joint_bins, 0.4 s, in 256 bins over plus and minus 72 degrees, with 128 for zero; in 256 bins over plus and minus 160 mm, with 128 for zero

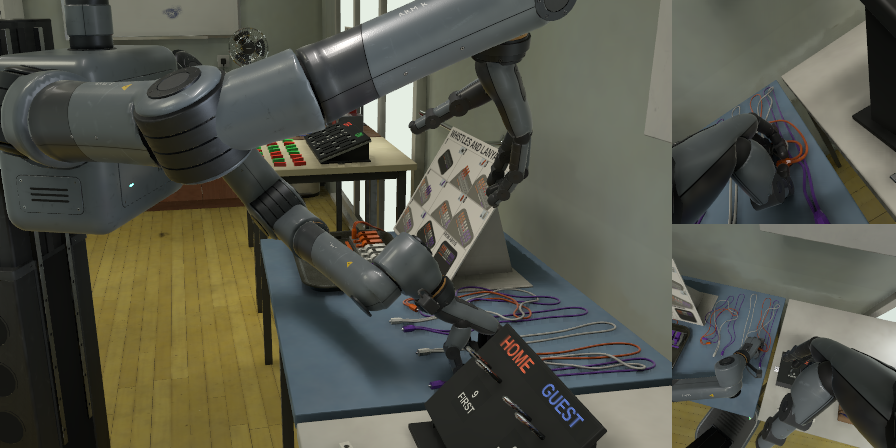R joints 80 49 -44 57 -88 107 -152, 589 -138 385, -62 24 -75, 78 15 -61, 96, tips 17 -13 122, 29 106 123, 6 107 125, -18 107 121. L joints 33 13 -51 76 -4 -73 83, 633 25 1, 8 -9 -99, -92 -38 -4, 0, tips 17 -34 107, 25 -55 109, 6 -44 71, -13 -40 63. Torso joints 657. Base. Camera 597 -975 558, -18 94 -30, 98 18 -1

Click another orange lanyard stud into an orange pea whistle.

128 128 128 128 128 128 128 255 128 128 128 128 128 128 128 128 128 128 128 128 136 137 115 131 139 128 138 0 128 128 128 128 128 128 128 128 125 128 127 126 128 128 128 128
